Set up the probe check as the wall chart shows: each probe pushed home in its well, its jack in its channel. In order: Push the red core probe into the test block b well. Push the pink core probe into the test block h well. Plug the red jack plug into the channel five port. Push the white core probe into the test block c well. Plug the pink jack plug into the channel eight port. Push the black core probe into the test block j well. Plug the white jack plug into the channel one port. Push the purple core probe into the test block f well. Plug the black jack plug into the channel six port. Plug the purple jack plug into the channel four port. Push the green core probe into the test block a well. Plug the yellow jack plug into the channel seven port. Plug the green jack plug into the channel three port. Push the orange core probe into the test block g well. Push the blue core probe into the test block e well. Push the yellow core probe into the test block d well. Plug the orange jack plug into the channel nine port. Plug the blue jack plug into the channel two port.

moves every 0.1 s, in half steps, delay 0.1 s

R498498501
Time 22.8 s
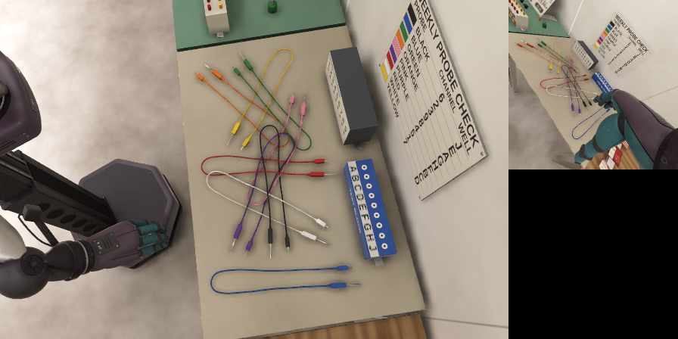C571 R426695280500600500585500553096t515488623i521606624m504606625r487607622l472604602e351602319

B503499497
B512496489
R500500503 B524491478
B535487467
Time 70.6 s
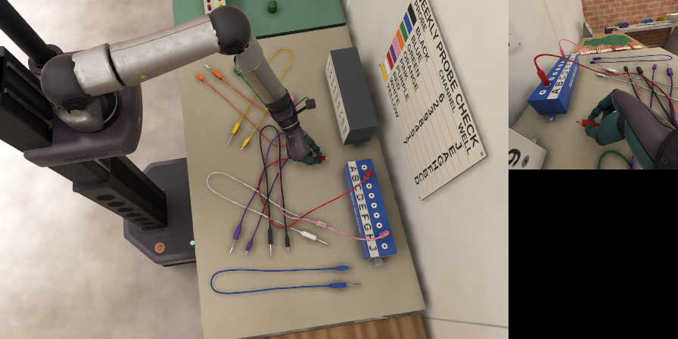C571 R535783359566574491486500401001t515535624i517557626m506544566r490541558l479540553e475665386

R483396553500464500500r499501499e467394539
R478392573500454500500
R473404589500444500500t504518493m500501499r499501499l500501499
R471420603500436500500
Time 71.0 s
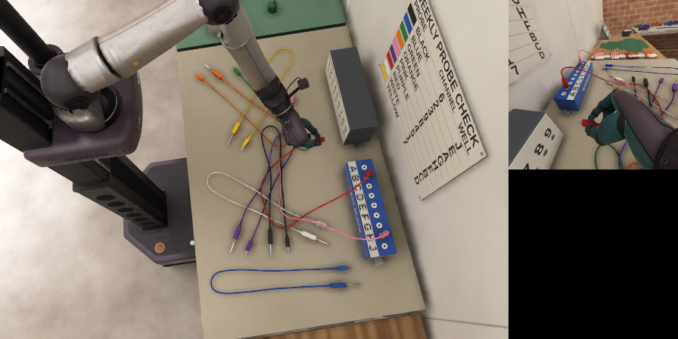C571 R533766370567574505507500400001t515535624i517557626m506544564r490542557l478541551e470648392

R470444615500428500500
R469468623500422500500
R468496629500418500500
R468520631500416500500
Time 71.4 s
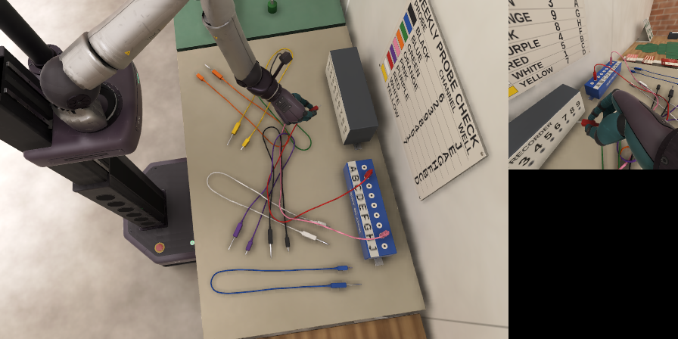C571 R528758390559575531547500412001t515535624i517557626m506545563r490542556l478542551e464636397

R472536623502424499500
R478544606503440500500
R491544573
R504538538503498500500
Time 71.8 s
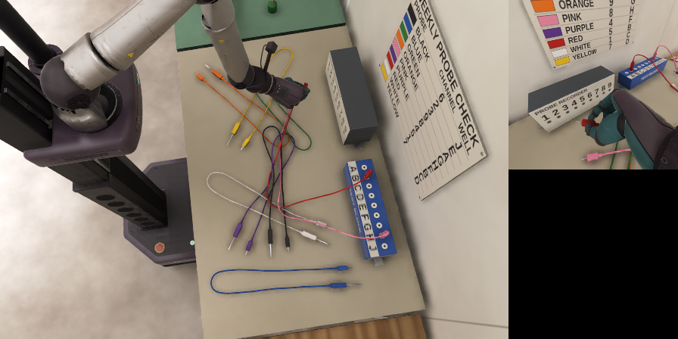C571 R523763411542575552578500438001t515535624i517557626m506545563r490542556l478542551e465639397

R518530504503530500500
R527522479503556500500
R531518465503570500500
R537516459504576502500
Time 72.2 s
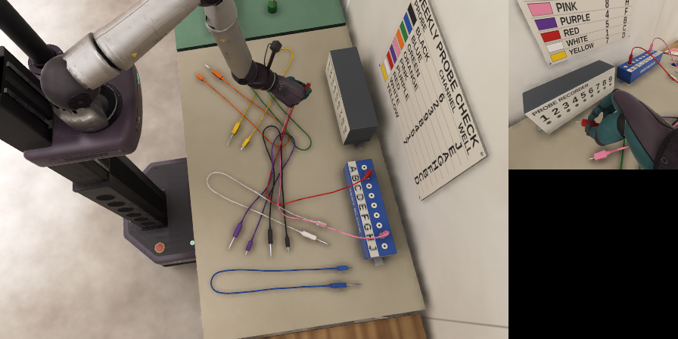C571 R526769412550574545567501425001t515535624i517557626m506545563r490542556l478542551e465646401

R539520462502574503500
R545528473502568503500
R543534484501558502500
R541538494501544502500
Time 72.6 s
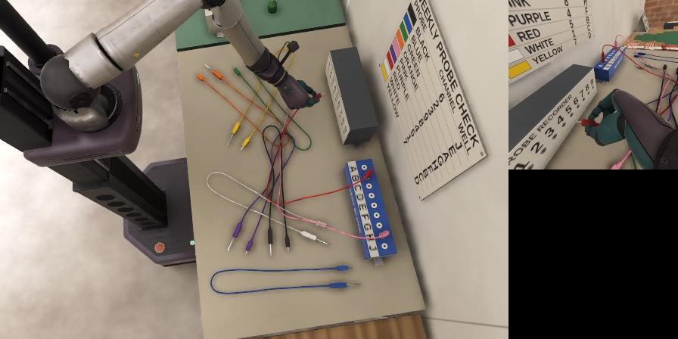C571 R535773406564574521527503404001t516535624i517557626m506545563r490542556l478542551e466654405

R532532498501528502500
R522522498500514500500
R512510499500506500500
hold
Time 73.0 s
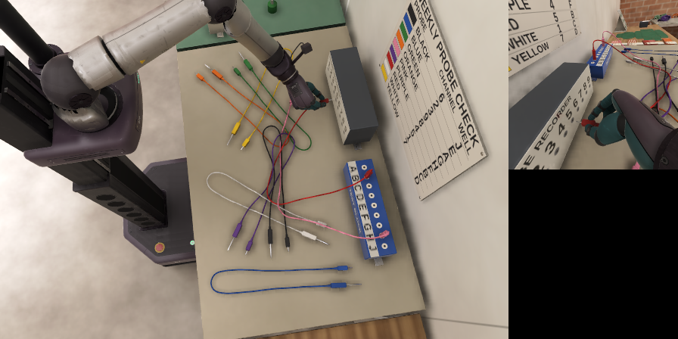C571 R540778405566574513515503401001t516535624i517557626m506545563r490542556l478542551e467661404

hold
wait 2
R500498497
R504498499500500497500
R510498500
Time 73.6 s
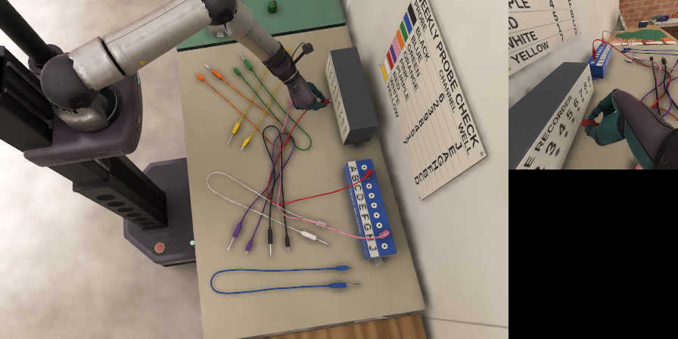C571 R540778405566574512515503401001t516535624i517557626m506545563r490542556l478542551e468662403

R510498500
R512500499
R510500500
R510500503
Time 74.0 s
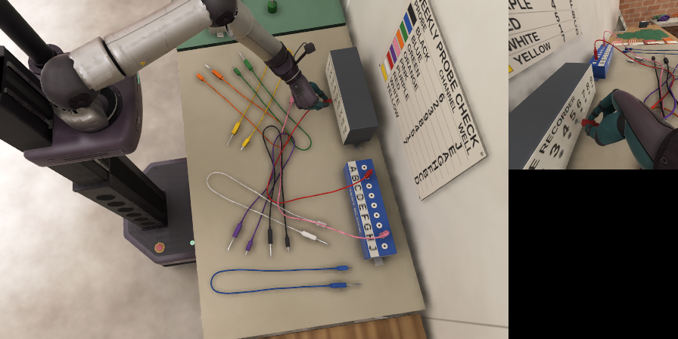C571 R543778406567574512515503401001t516535624i517557626m506545563r490542556l478542551e468663403

R508498507
R508498507502500499500
hold
Rt504517494i503481492r500501500
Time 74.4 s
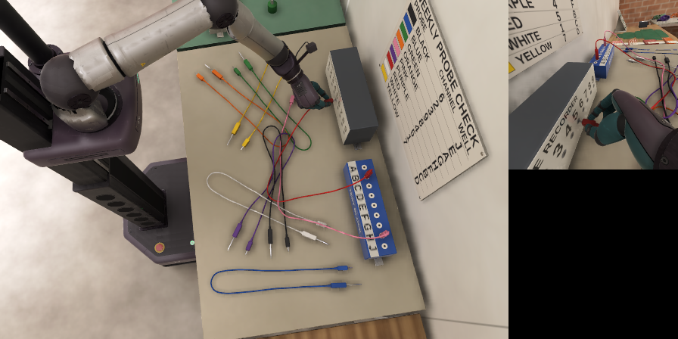C571 R544778406567574512515503401001t516535624i517557626m506545563r490542556l478542551e468665403

hold
hold
R504498505500500500500t503521492i502476489
R506496508500500503500t504532485i504466481l500500501
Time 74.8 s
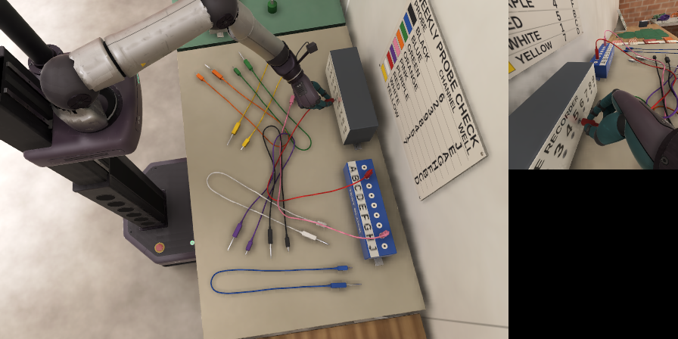C571 R544778406567574512514503401001t517535624i518557626m506545563r490543556l478542551e468665403

R509496511t505535482i506464478
R512496509t505536482
R515498509l501500500
R517498509
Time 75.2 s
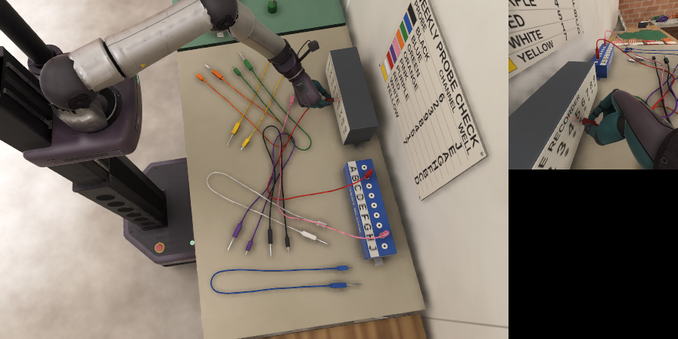C571 R544778407566575511514503401000t517536624i516557626m506545563r490543556l478542551e468665402

R520498510
R522496508t505533482i508463478
Rt504534482i508462478
R521498507
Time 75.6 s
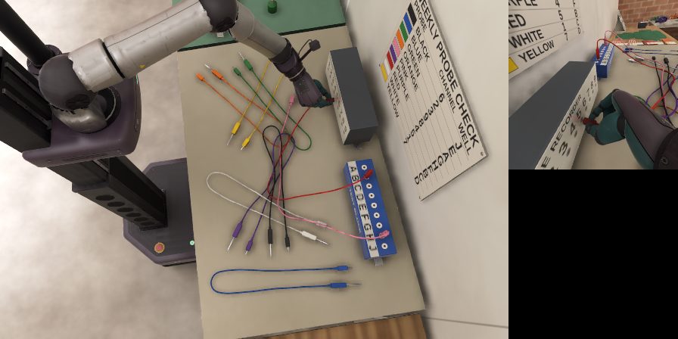C571 R545778408565575511514503401000t516538623i516559626m506545563r490543556l478542551e469666402

hold
hold
hold
R508498504t503524489i506471486
R504500502t501507498i502491498
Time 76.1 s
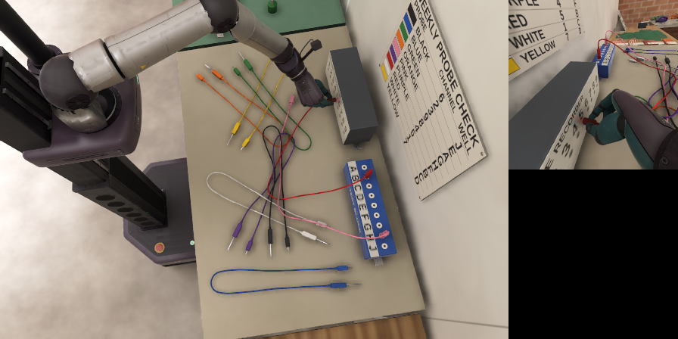C571 R546778408565575511514503401000t515538623i516559626m506545563r490543556l478542551e469667402

R502500499t500499500i500501500
R498500497t500497500i500503500
Rt500494500i499504499m500500501
R494498495t500493501m500501503r500500503l500500503
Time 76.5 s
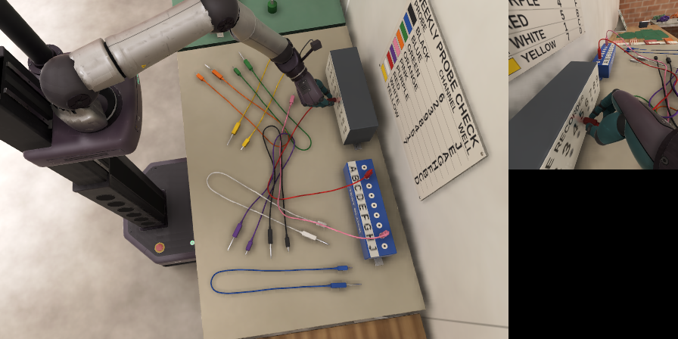C571 R546778408566574512514503401002t515537623i515563627m506545563r490543556l478542551e469666402

R491492495m500499506r500498506l501498505
R488486494i500500499m500497506r500499504l501498506
R478474494i500499500m500498506r500498505l500499503
R467462490m500500505r500498504l500500502
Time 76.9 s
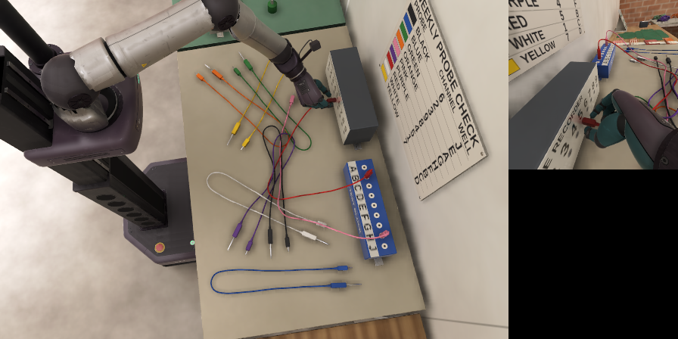C571 R545777407566574512515503401009t515530624i515565625m506544568r490542561l479540556e469665402

R457444480500502500500l500500502
R451430462500504500500m500500502r500500502
R452420438500510503500m500500501
R457416412500514503500l500499501e487400470
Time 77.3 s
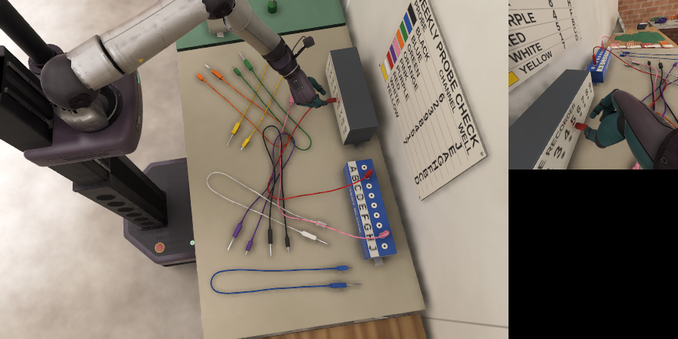C571 R539770405566574512514503401009t515530624i515565626m507544573r490540565l478540558e467654402

R464414391498518504500
R467418376498520504500
R470426366499524506500l501500500
R471438358499524506500
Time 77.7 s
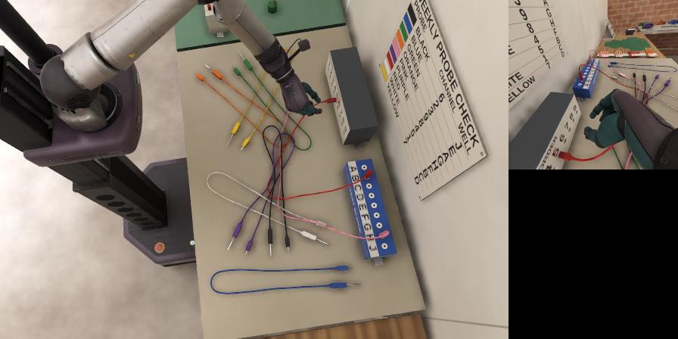C571 R533756389565576505505503400009t515530624i515564626m507543574r490540566l478539559e465637396

R470452354499526506500
R469468349499526506500
R468484348499528506500
R469498346499526506500
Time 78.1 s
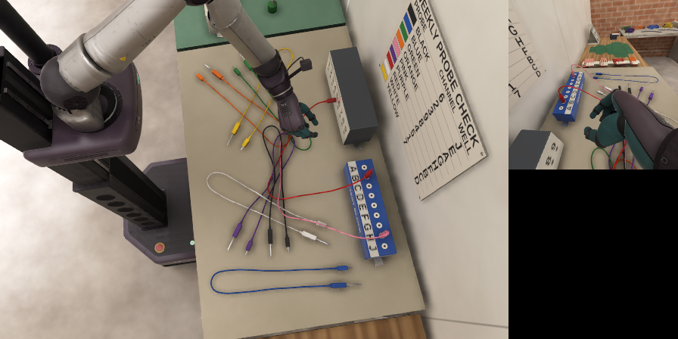C571 R528747364563578496491503400009t515530624i515564626m507543574r490540566l479539559e464627384

R469514346501526507500
R469528349501526507500
R468546355501526507500e528538445
R472562362501524504500
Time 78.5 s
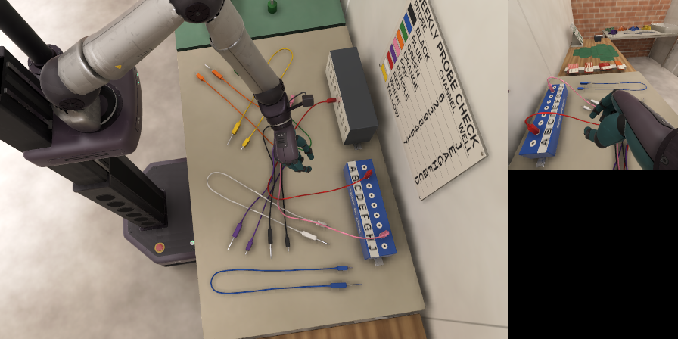C571 R523749339559580487475502403009t515530624i515564626m507543574r490540566l479539559e467626373

R473580371501522504500
R474592378501520504500
R477598392501518504500
R480596406500516503500
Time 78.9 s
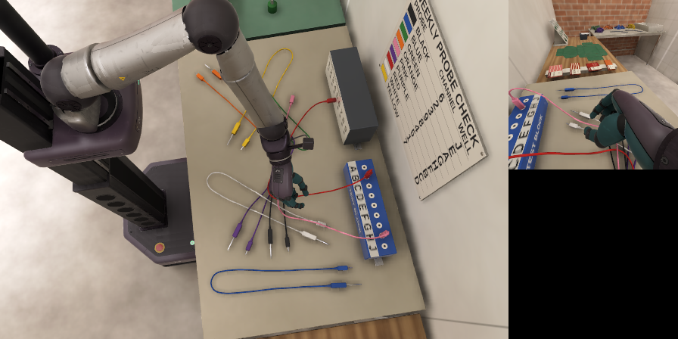C571 R518763314553582479461502408009t515530624i515564626m507543574r490540566l479539559e474641362

R483586432500512503500
R487572457
R493552478500504500500
R495534491
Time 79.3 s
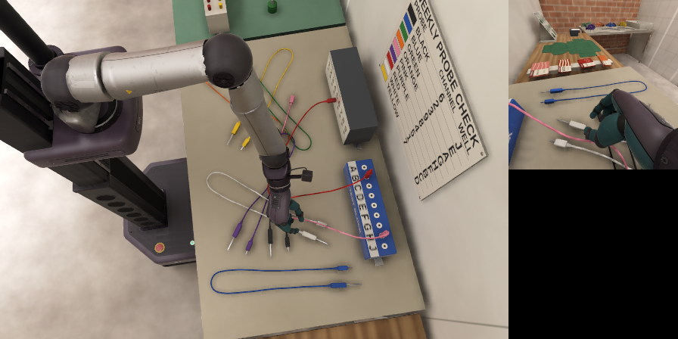C571 R516776303551583476456501410009t515530624i515564626m507543574r490540566l479539559e477652357

R498518497
hold
R498502501
hold
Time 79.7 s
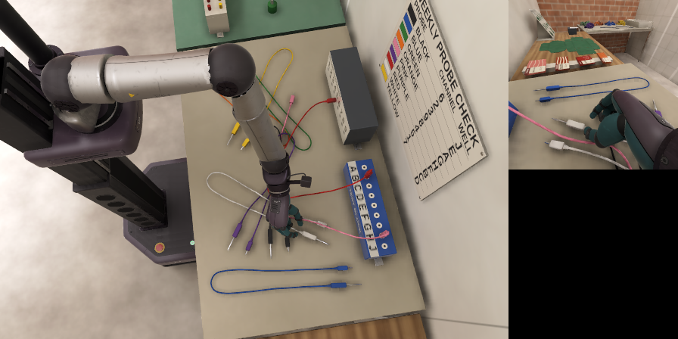C571 R516781302551583475455501411009t515530624i515564626m507543574r490540566l479539559e478656356

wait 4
R498498501
hold
hold
R505504496t500498500i500502499
R512508493500498500500
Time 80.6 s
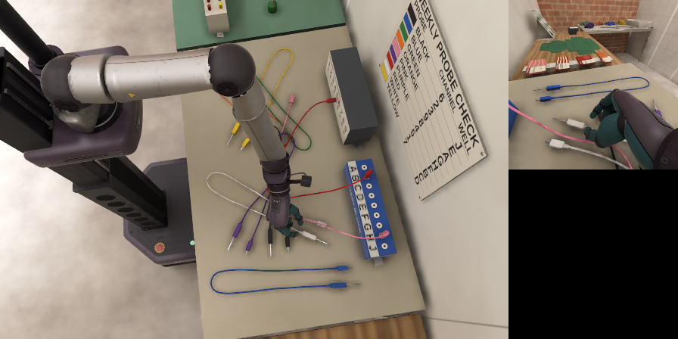C571 R516781302551583475455501411009t515530624i515565625m507543574r490540566l479539559e478656356

R521518488500496503500i500501500
R527524486500494503500
R521530488
R514530492
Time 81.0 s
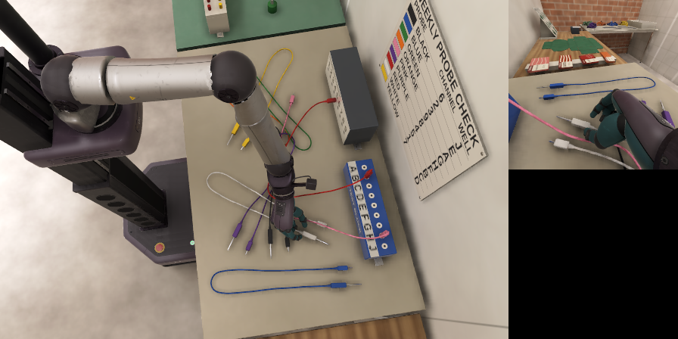C571 R520785300550583476457500410012t515528624i515566625m507544574r490540566l479539559e479661354

R506526495
R503518498
hold
R499504498
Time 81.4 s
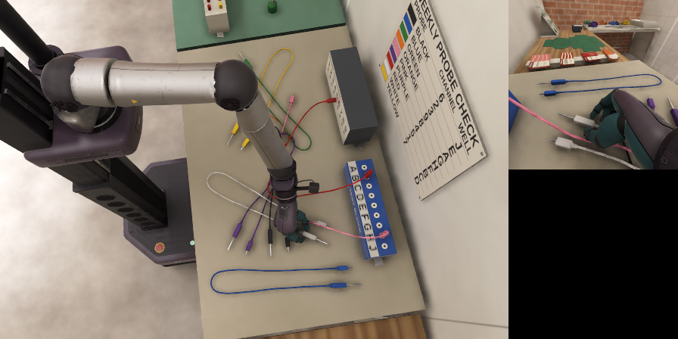C571 R521788300550583476458500409012t515528624i515566626m507544574r490540566l479539559e479664353

hold
R497500500
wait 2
R498498501t500505500i500495500
hold
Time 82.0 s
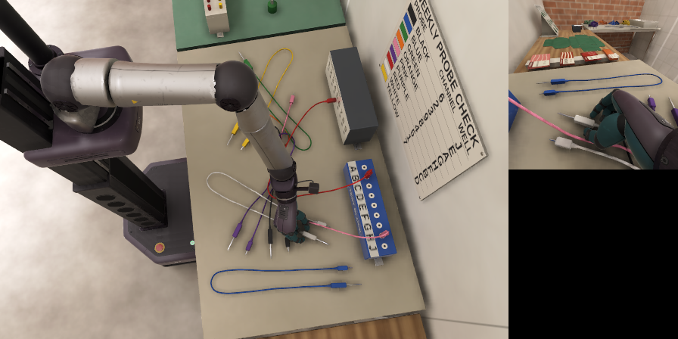C571 R521789299550583476458500409012t515528624i515566626m507544574r490540566l479539559e479665353

Ri501494500
Rt500504500i501494500
Ri501494500
Rt500499500i500498499
